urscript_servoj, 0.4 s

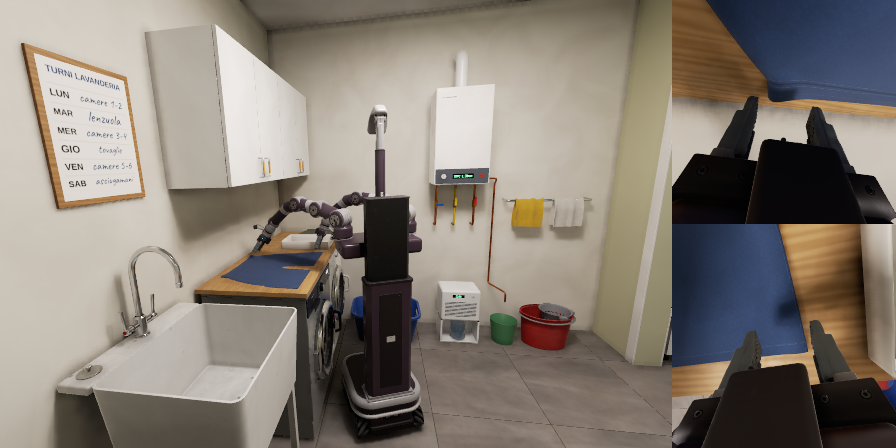R joints -43 65 7 53 22 38 -41, 475 275 938, 7 38 -92, 94 -34 -7, 56. L joints 42 73 -3 57 -42 29 -120, 502 686 937, 14 56 -81, -94 34 7, 56. Torso joints 768. Base. Camera -1531 522 1484, 96 -18 -19, -19 -98 -3
servoj([-0.7586, 1.1386, 0.1232, 0.9182, 0.3792, 0.6701, -0.7155]) # right
rq_move(103) # right
servoj([0.7351, 1.2796, -0.0511, 0.9912, -0.7394, 0.4985, -2.0952]) # left
rq_move(103) # left
set_torso([0.768])
set_base([0.000, 0.000, 0.0000])

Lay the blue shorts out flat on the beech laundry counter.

servoj([-0.7614, 1.1664, 0.1210, 0.8978, 0.3804, 0.6644, -0.7152]) # right
servoj([0.7411, 1.3350, -0.0720, 0.9281, -0.7031, 0.5166, -2.1411]) # left
set_base([0.000, 0.000, -0.0001])
